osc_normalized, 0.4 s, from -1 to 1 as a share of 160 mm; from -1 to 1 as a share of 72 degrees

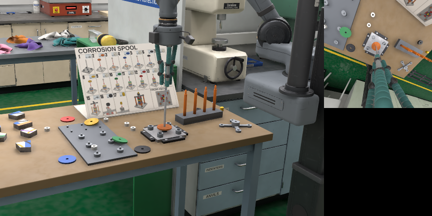R 440 283 1003, -1 0 -100, 95 -31 -1, 18. Camera -833 996 1401, 83 -46 -32, -47 -88 3

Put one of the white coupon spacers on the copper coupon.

[0.000, -0.001, -0.083, 0.000, 0.000, 0.000, 0.84]
